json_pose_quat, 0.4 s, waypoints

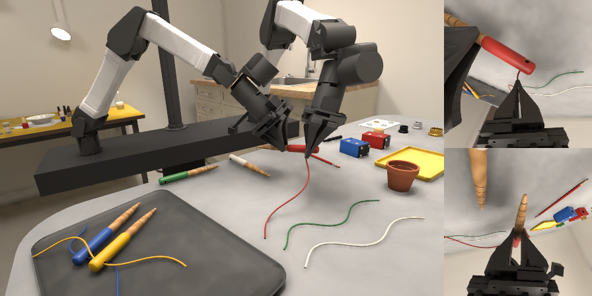R 391 171 75, 50 51 -71, -41 85 33, 15. L 493 164 90, 12 -43 -89, 63 73 -26, 1. Camera 899 -231 312, -86 38 -34, 43 90 -6
{"right": {"position": [0.391, 0.171, 0.075], "rotation": [0.309, -0.145, 0.912, 0.228], "gripper": 0.015}, "left": {"position": [0.493, 0.164, 0.090], "rotation": [0.133, 0.317, 0.920, -0.189], "gripper": 0.001}}

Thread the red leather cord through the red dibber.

{"right": {"position": [0.399, 0.152, 0.071], "gripper": 0.010}, "left": {"position": [0.493, 0.164, 0.089], "gripper": 0.000}}
